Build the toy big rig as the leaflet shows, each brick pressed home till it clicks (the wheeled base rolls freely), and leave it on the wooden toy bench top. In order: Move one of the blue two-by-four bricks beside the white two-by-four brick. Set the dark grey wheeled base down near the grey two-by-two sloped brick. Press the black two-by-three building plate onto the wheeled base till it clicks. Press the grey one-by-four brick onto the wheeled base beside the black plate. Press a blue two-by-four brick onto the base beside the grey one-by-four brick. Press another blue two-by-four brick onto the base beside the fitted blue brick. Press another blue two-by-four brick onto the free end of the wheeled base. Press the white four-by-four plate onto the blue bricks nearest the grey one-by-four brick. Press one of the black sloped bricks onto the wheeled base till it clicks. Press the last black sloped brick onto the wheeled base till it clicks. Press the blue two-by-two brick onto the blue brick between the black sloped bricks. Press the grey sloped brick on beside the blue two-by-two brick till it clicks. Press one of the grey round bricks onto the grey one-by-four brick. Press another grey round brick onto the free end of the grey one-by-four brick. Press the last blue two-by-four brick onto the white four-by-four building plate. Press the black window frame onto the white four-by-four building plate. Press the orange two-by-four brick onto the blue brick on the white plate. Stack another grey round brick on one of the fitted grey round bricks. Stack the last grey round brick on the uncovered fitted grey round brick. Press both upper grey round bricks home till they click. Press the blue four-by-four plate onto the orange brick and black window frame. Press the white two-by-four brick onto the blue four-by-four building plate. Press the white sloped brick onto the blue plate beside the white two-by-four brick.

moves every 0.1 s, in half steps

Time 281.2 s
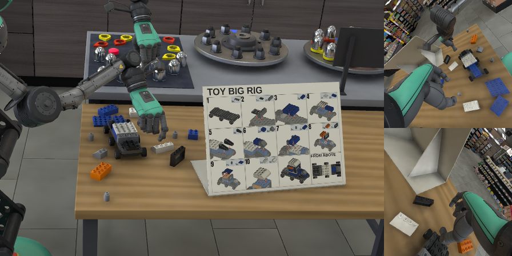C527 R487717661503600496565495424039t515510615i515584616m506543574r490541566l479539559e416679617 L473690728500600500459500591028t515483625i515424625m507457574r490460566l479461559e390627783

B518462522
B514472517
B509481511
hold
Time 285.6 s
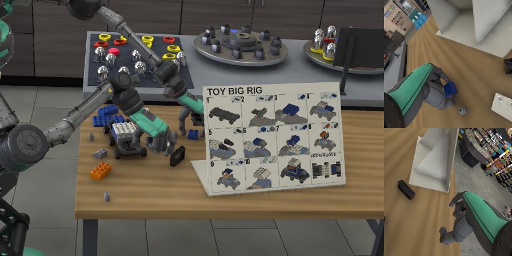C527 R488716634500600500598500478039t515510615i515584616m506543574r490541566l479539559e416682570 L518734706500600500400500503028t515483625i515424625m507457574r490460566l479461559e425643735

Lt500494500i500505500
hold
Lt500495500i500505500
Lt500495500i500505500
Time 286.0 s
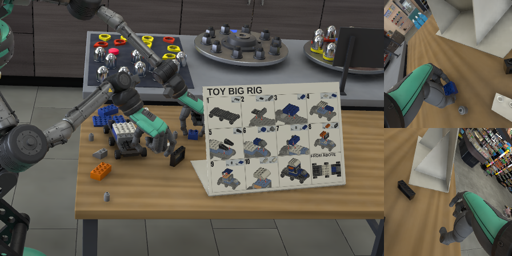C527 R488716634500600500598500478039t515510615i515584616m506543574r490541566l479539559e416682570 L518734706501600500400501503019t515477625i515429625m507457574r490460566l479461559e425643735

Lt500495500
Lt500495500i500505500
Lt500496499i500504499
Lt501491497i501509497m500500498r500499498l500500498
Lt501485496i502515496m500500497r500500497
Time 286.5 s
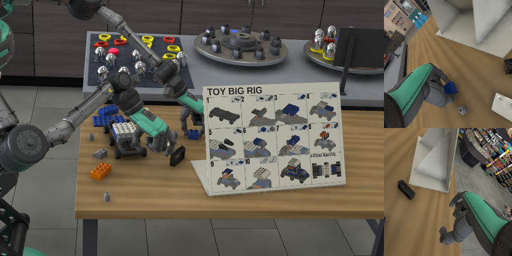C527 R488716635500600500598500478039t515510615i515584616m506543574r490541566l479539559e416682570 L518734706501600500400501503015t515474624i515432625m507457573r490460565l479461559e425643735

Lt501484495i502515496m500500497l500500497
Lm500500497r500500497
Lm500500497r500500497l501500498
Lt501485496i502515496m500500497r500500497l501499498
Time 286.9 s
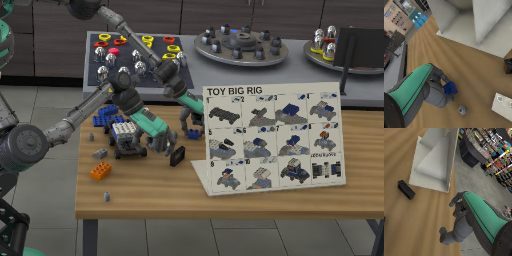C527 R488716634500600500598500478039t515510615i515584616m506543574r490541566l479539559e416682570 L518734706501600500400501503014t515473624i515432625m507456569r490460562l479461556e425643735

Lm500500497r500500497l501499498
R501498497 L498496501498498501500
R501494487 L494482499498496501500m500500497r500500497l500500498
R504488473e499488477 L484466498500494500500
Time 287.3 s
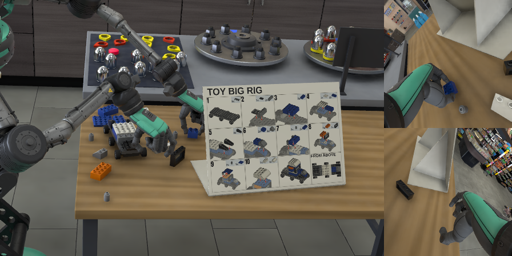C527 R488715633500600500598500478039t515510615i515584616m506543574r490541566l479539559e415682569 L517732706500600499400500501014t515473624i516432625m507456566r491460559l479460553e425642736

R505488451e492482460 L462448494502490499500m500500497r499499498l500500498
R509492431 L438436493502486499500
R508500422 L416440489500484500500e469446562
R510504426 L403450488501482502500m500499499r500499499l500499499e464458558
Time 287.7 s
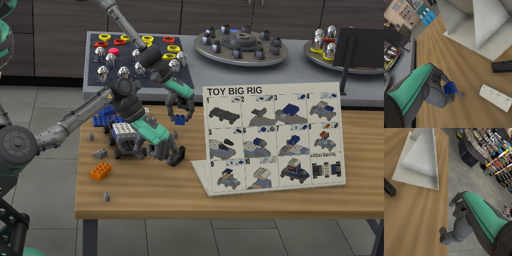C527 R490714619500600500598500478039t515510615i515584616m506543574r490541566l479539559e413678560 L503720704501600500400501491014t515473624i516432625m507456564r490459557l479460552e421632747

R507510442501500502500 L395464486501480502500e466470547
R506510462 L393472485501480502500e466478542
R502508482 L389482485501482502500m500499499r500498499l500499499e470486534
L388490484501482502500e474494529
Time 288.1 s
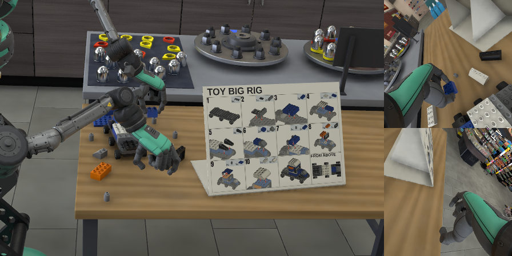C527 R491716612499600500598501478039t515510615i515584616m506543574r490541566l479539559e409676554 L481714701502600501403502478015t515473624i516432625m507455563r490458556l478458551e413627757

L393498485501482502500e480506521
L402504486501484502500e486508514
L423508489499488503500e491508508
L448508494499492503500
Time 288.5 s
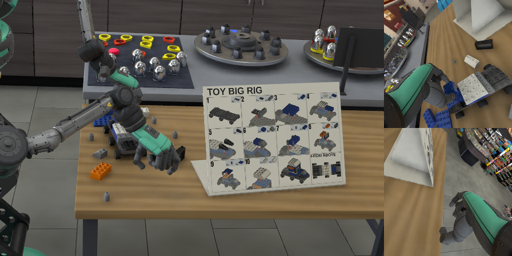C527 R491716612500600500598501478039t515510615i515584616m506543574r490541566l479539559e409676554 L463715698501600501405502468015t515473624i516432625m507455562r490457556l478458551e410628760

L473506496501496502500
L490504499
hold
L500500500
L500500500
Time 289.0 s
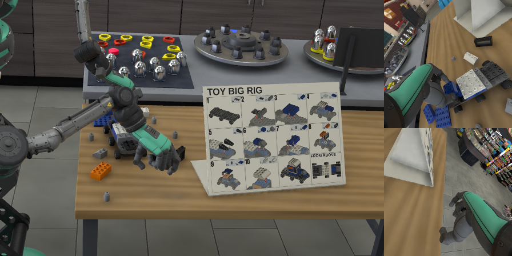C527 R491716612500600500598501478039t515510615i515584616m506543574r490541566l479539559e409676554 L461716698501600502406501467015t515473624i516432625m507455562r490457556l478458551e409629760

L499510498
L497522499
L497524499
L498520501500498500500
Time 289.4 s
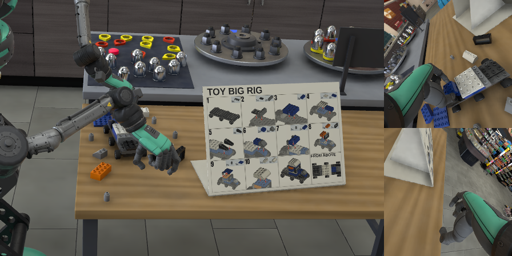C527 R491716612500600500598501478039t515510615i515584616m506543574r490541566l479539559e409676554 L461719698501600502406501467015t515473624i516432625m507455562r490457556l478458551e410631760

L500510500
hold
hold
L500498500
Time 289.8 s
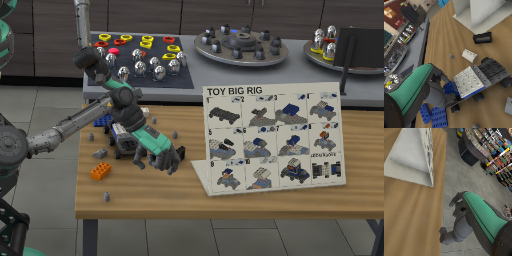C527 R491716612500600500598500478039t515510615i515584616m506543574r490541566l479539559e409676554 L461720698501600502406501466015t515473624i516432625m507455562r490457556l478458551e410632759

hold
L501496497
L501498494
hold
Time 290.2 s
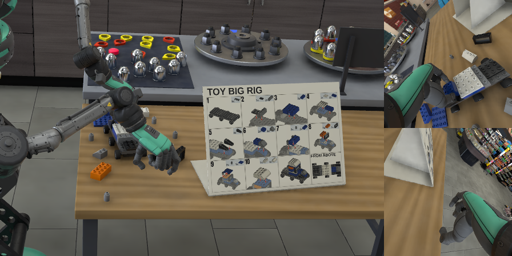C527 R491716612500600500598501478039t515510615i515584616m506543574r490541566l479539559e409676554 L461720697501600502406501466015t515473624i516432625m507455562r490457556l478458551e411632759

L502502499
L500504500
L500504500
hold
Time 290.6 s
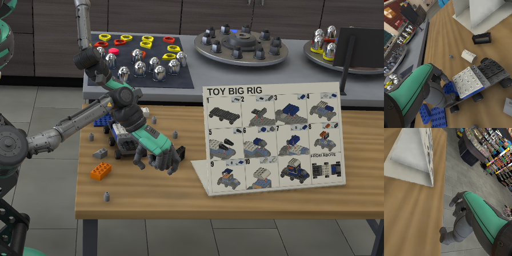C527 R491716612500600500598500478039t515510615i515584616m506543574r490541566l479539559e409676554 L461720697501600502406501466015t515473624i516432625m507455562r490457556l478458551e411632759

hold
L500506500t503478494i503522493
L500510500t503476493i503524492
L498514501t503475492
L498518501
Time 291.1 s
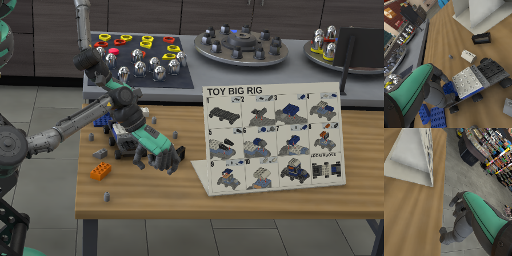C527 R491716612500600500598500478039t515510615i515584616m506543574r490541566l479539559e409676554 L461721697501600502406502466015t515473624i515433625m507455562r490457556l478458551e411633758

L498520501t504475492i504524492e507502493
L498520501e506504494
L498518504499500503500
L498518504
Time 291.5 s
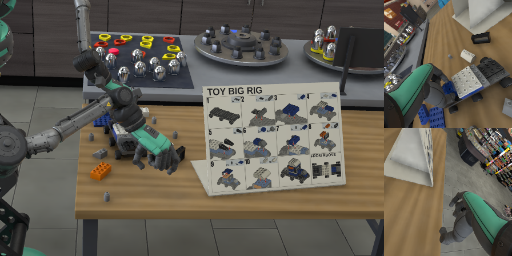C527 R491716612500600500598500478039t515510615i515584616m506543574r490541566l479539559e409676554 L461722697501600501406502466014t515473624i515433625m507455562r490457556l478458551e412633758

hold
hold
L498514504
L498510504
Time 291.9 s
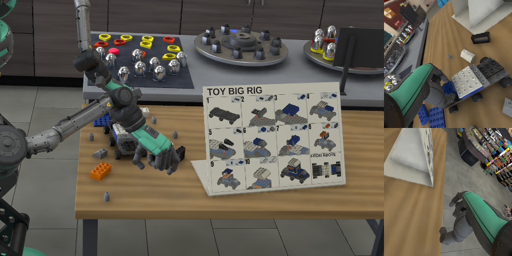C527 R491716612500600500598500478039t515510615i515584616m506543574r490541566l479539559e409676554 L461722697501600501406502466014t515473624i515433625m507455562r490457556l478458551e412632758

L498506504
L497502502t502481495i503518495
Lt501493499i501506499
R500498500 L498504501t500501500i500499500
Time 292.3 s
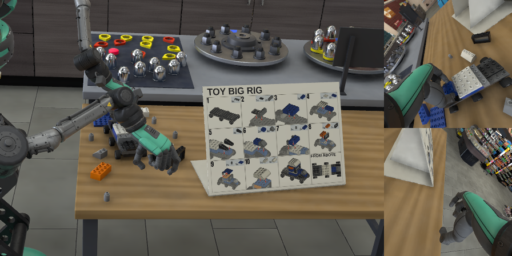C527 R491716612500600500598501478039t515510615i515584616m506543574r490541566l479539559e409676554 L461722697501600501406501466015t515473624i515432625m507455562r490457556l478458551e411632758

Lt500501500i500499500
Lt500502500i500498500
Lt500502500
Lt500506500i500496500m500501502r500501501l500501501
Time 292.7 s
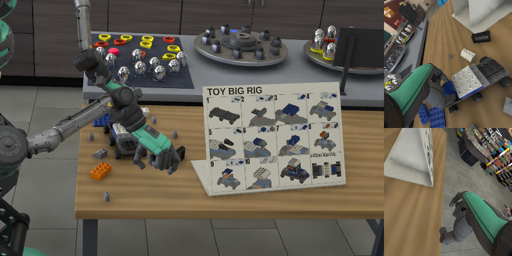C527 R491716612500600500598501478039t515510615i515584616m506543574r490541566l479539559e409676554 L461722697500600501406501466019t515476624i515429625m507455562r490457556l478458551e411633758

Li500495500m500501505r500501502
Li500497500m500501506r500502506l501502505
Lm500500506r500501504l500501504
Lm499500506r500503505l501502506
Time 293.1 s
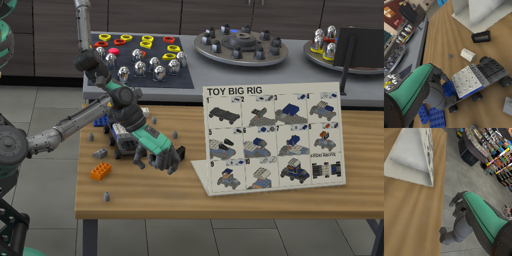C527 R491716612500600500598500478039t515510615i515584616m506543574r490541566l479539559e409676554 L461722697500600501406501466025t514481624i515426625m507456568r490459560l478460554e411633758

Lm499500505r500502503
Lm500501504r500501503l501501504
Lm500500502l500500502
Lr500500502
R500498500 L500496500r500500502
